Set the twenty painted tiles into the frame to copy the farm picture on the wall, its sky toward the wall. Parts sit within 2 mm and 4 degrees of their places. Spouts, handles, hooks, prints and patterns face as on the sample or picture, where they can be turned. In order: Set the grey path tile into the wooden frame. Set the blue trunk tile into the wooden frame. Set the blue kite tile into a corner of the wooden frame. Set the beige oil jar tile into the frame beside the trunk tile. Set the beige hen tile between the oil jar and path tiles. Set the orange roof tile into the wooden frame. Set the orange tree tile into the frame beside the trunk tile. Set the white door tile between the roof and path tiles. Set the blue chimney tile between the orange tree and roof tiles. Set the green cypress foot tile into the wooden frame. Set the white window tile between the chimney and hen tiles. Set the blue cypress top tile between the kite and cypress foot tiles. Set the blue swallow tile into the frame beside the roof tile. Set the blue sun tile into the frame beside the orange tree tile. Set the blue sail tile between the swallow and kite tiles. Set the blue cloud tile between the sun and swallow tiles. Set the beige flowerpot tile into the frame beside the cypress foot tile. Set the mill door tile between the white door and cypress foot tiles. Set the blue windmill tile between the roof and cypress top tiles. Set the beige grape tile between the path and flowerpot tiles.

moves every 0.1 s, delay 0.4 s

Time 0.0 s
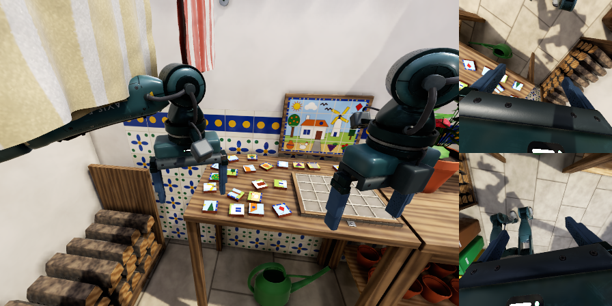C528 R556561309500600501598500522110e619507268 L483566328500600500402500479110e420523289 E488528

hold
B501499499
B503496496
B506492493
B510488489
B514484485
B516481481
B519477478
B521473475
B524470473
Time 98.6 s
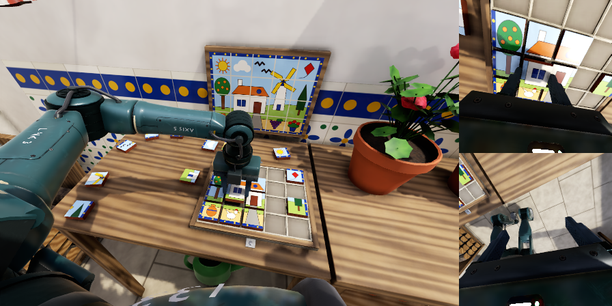C542 R593555265501600500593500463110e622502196 L506612335500600500598500481051e432546329 E522541

L499507499
L500505499
L500503500
L500501501500500500510
hold
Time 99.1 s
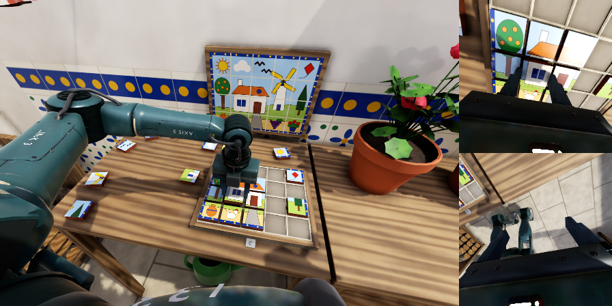C542 R593555265501600500593500463110e622502196 L505615335500600500598500481051e431547329 E522541

L500500500
hold
hold
L500499500
L499497500
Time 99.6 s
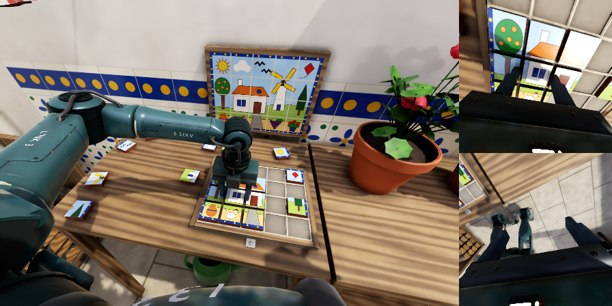C542 R593555265501600500593500463110e622502196 L505616335500600500598500481061e431548329 E522541

L497495500
L492494499
L480494498
L465493497500499500500
L448494497
L436495496500499500500
L430497495499499500500
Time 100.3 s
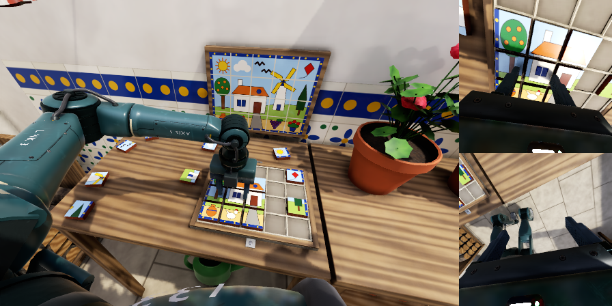C542 R593555265501600500593500463110e622502196 L503614334500600500598500481061e430547329 E522541

L428499495499498500500
L427500495
L427500495500498501500
L427500495
L427501495
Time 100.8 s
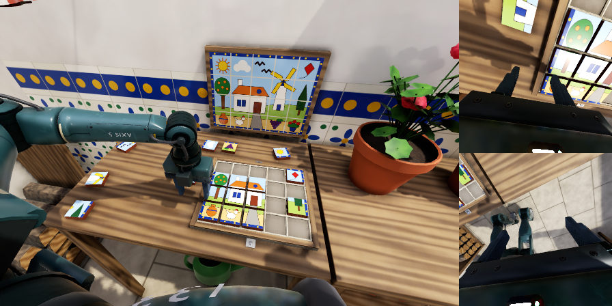C542 R593555265501600500593500463110e622502196 L473611332501600500598499483061e404544317 E522541

L427502495500498501500
L427503495e480492445
L428505495499498500500e486495450
L432506495e491496459
L442506496500499500500e495496469
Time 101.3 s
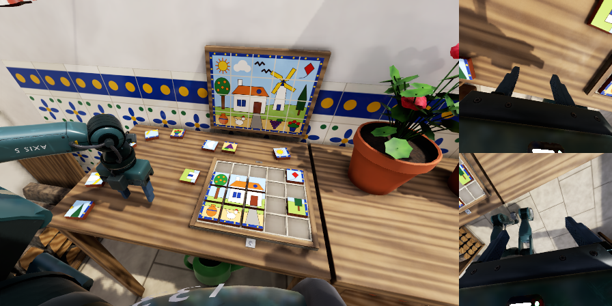C542 R593555265501600500593500463110e622502196 L435612330500600500599500485061e379540287 E522541

L455505497e497498478
L472504498e499499488
L486502499
L495501500
hold
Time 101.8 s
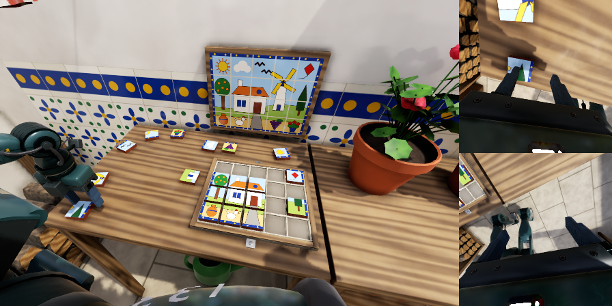C542 R593555265501600500593499463110e622502196 L402615328501600500599499488061e373537263 E522541

hold
L500500500
L500501500500499501500
L500503499500498501500
L500506498500497500500
L500509498500497500500
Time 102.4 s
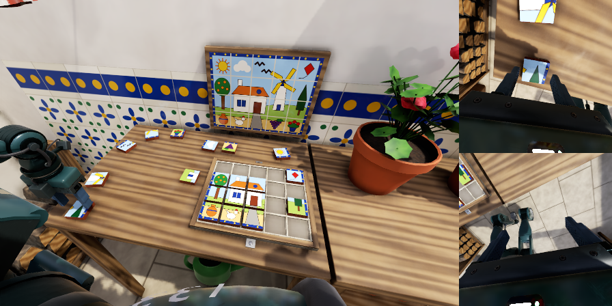C542 R593555265501600500593500463110e622502196 L396615328500600500599500488061e372536260 E522541

L499511499500498500500
L500510499500499500500
L500508500
L500505500
hold
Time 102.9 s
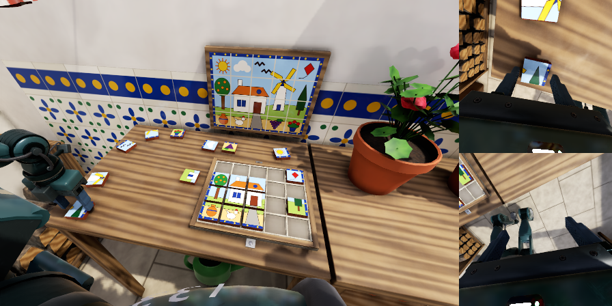C542 R593555265501600500593500463110e622502196 L396618327500600500600500492061e372536261 E522541

hold
L500500500500500500483
hold
hold
hold
hold
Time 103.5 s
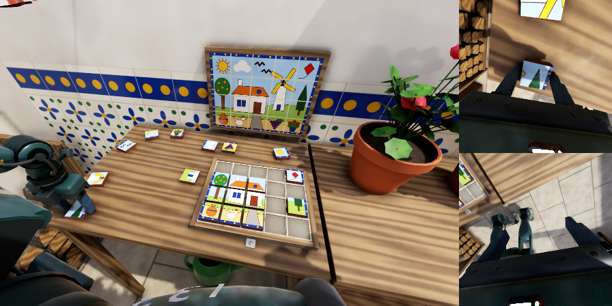C542 R593555265501600500593500463110e622502196 L396621327500600500600500493061e372536262 E522541

L500501500500500500491
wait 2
L500497500
L500493500
L503487500
L508483501
L519480502
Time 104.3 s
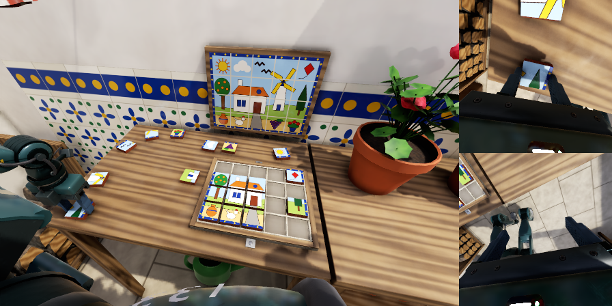C542 R593555265501600500593500463110e622502196 L396621327500600500600500493051e372536262 E522541

L532479503500501500500
L548481505
L559485506500501500500
L565491506500501500500
L566496506500502500500
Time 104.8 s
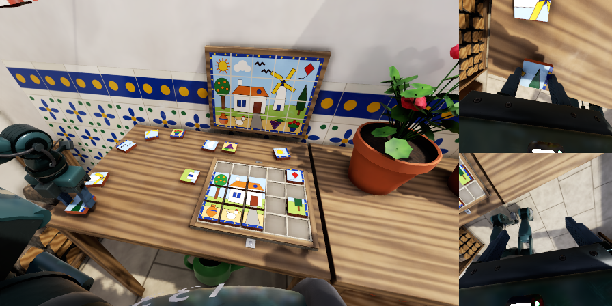C542 R593555265501600500593500463110e622502196 L401613327500600500600500492051e372536261 E522541

L566499507
L567500507500501499500
L567501506500501499500e531507557
L566501506500502499500e538504556
L566500507
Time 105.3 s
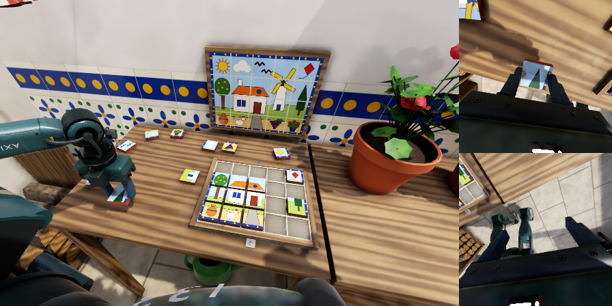C542 R593555265501600500593499463110e622502196 L432608330499600500599501490051e376538279 E522541

L567500506500501500500
L567500506500501500500
L567500506500502500500
L567500506500502499500
L567499506e562501527
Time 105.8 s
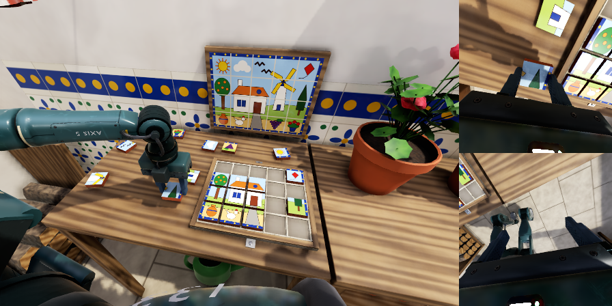C542 R593555265501600500593499463110e622502196 L467608333499600500599501488051e393542308 E522541

L566500506501501499500
L566500507501502499500
L566503506
L566505506500502500500
L565507506500502500500
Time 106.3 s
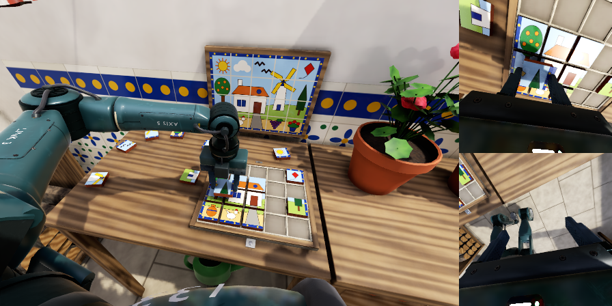C542 R593555265501600500593499463110e622501196 L501608336499600500599501485051e424544327 E522541

L563507506
L553507505501501499500
L541507504
L525506504501501499500
L512504502
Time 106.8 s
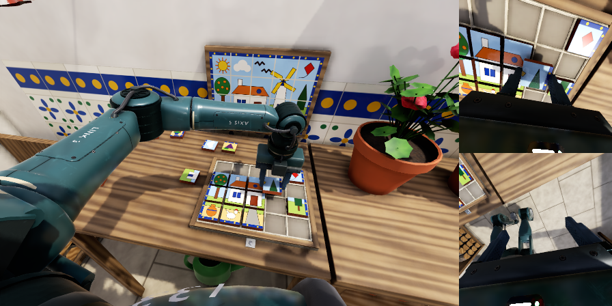C542 R593555265501600500593499463110e622501196 L535610339499600499598501482051e458546331 E522541

L504502501500501500500
hold
hold
hold
L500502500500500499500
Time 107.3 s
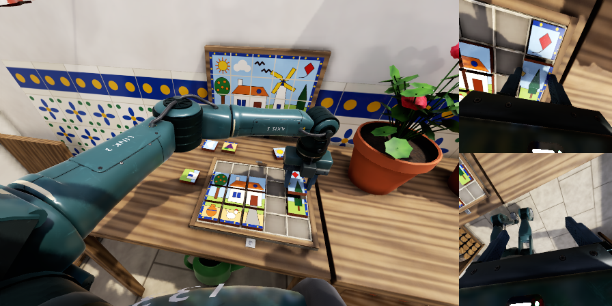C542 R593555265501600500593499463110e622501196 L551613341500600500598500481051e478549326 E522541

L500504500
L500507500
L500508500
L500508500
L500506500
L500504500
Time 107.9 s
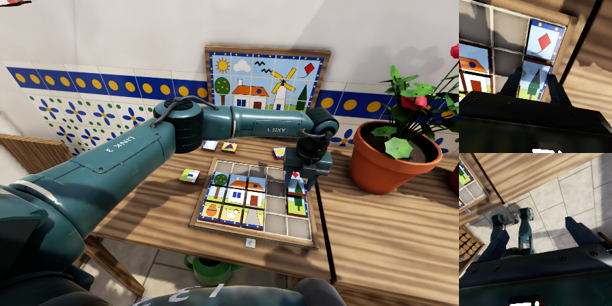C542 R593555265501600500593500463110e622502196 L551614341500600500598500481051e478549326 E522541

L500502500500500500510
hold
hold
hold
hold
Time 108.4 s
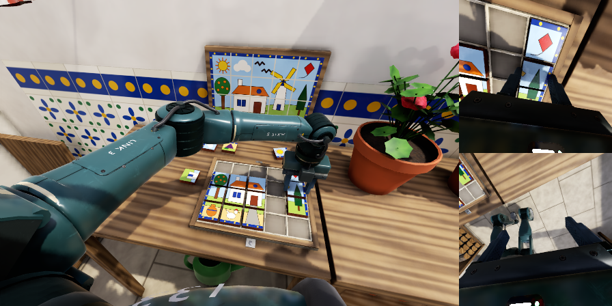C542 R593555265501600500593500463110e622502196 L551617341500600500598500481051e478551325 E522541

L500496500
L500492500
L500485500
L500481500
L500480500
L500482500
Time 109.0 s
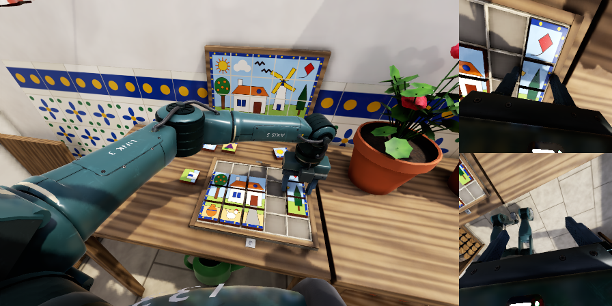C542 R593555265501600500593500463110e622502196 L551617341500600500598500481061e478551325 E522541

L500488500
L500494500
hold
hold
L500500500
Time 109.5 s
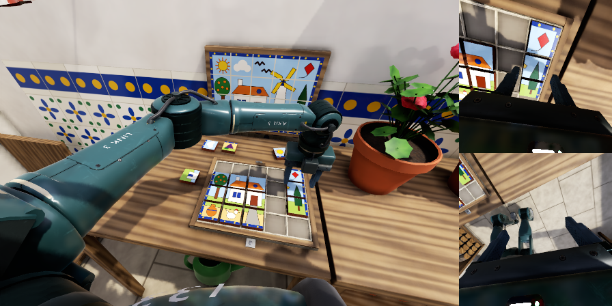C542 R593555265501600500593500463110e622502196 L551608341500600500598500481061e477547326 E522541

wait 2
L499500500500499500500 B500500499
L498500500 B501501497
L496500500500498500500 B502503493
L494500499500498500500 B504505489
L492500499500497500500 B505506486
L490500498500497500500 B506507483
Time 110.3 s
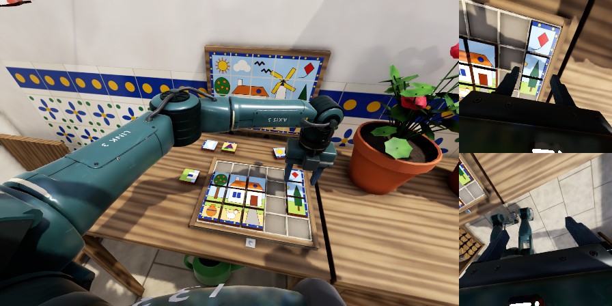C542 R593555265501600500593500463110e622502196 L551607341500600500598500482061e477546326 E522541

L489500499500496500500 B506508481
L488500498500496500500 B506509479
L487500498500495500500 B507510478
L487500497500495500500 B508510477
L488501497500496500500 B508510477
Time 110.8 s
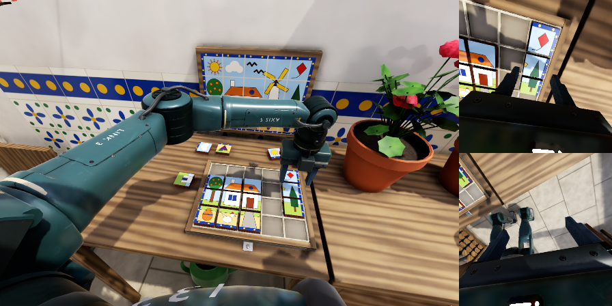C542 R593555265501600500593500463110e623502196 L547607340500600500599500486061e473546327 E522541

L488501497500496500500 B507509478
L489500496500496500500 B506509479
L490500497500496500500 B506508481
L492500497499497500500 B506507483
L493500498499497500500 B505506486
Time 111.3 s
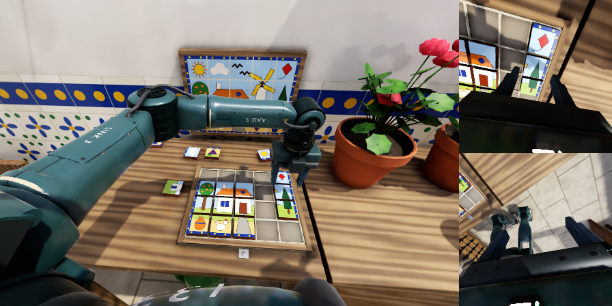C542 R593555265501600500593500463110e623502196 L541607339500600501600500494061e466546329 E522541

L495500498 B503505490
L496500498500499500500 B502503494
hold
hold
hold
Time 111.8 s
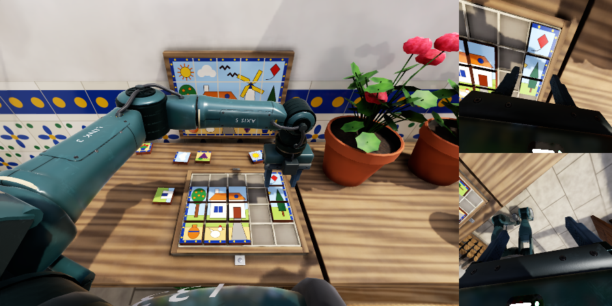C542 R593555265501600500593500463110e623502196 L536607337500600500600500500061e461546330 E522541

hold
hold
hold
L500499500
L499498500
L497496500500501501500
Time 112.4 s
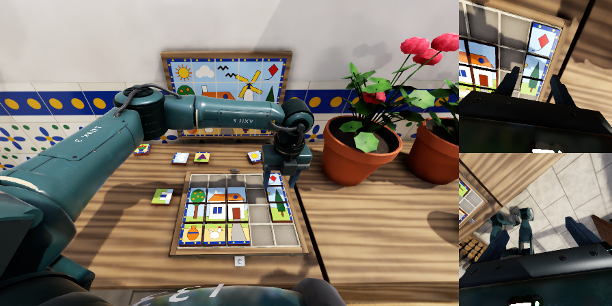C542 R593555265501600500593500463110e622502196 L535607337500600500600500501061e460546331 E522541

L493494501500503501500
L481493503500507500500
L466493506500511500500
L450494509500516500500
L441495509500520500500
L435497510500522500500
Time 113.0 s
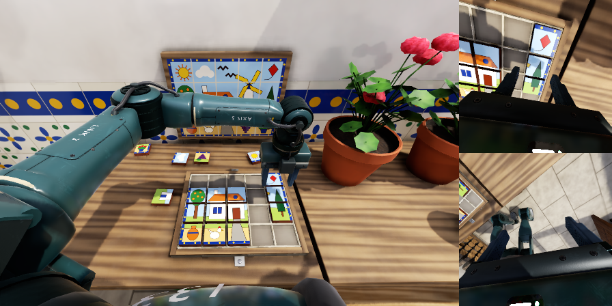C542 R593555265501600500593500463110e622502196 L533605337500600500600500498061e459545331 E522541

L433498510500523501500
L432499511500523501500
L432500511499523501500
L432501511499523501500
L432500510500523500500
